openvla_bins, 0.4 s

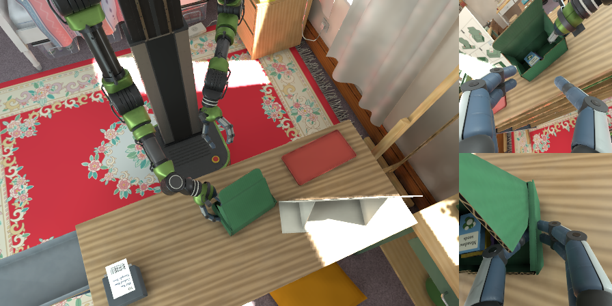R -40 241 1308, 48 76 44, -81 57 -13, 5, tips 0 -11 145, 12 10 146, -12 12 146. L -33 -41 1296, 34 94 9, -83 26 49, 59, tips 0 39 145, 12 -37 147, -12 -38 147. Base. Camera 2198, 1 -42 -91

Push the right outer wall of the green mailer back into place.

104 114 134 128 132 137 0 128 128 128 128 128 128 128 128 128 128 128 128 128 128 128 121 128 128 128 128 128 128 128 128 128 128 128 128
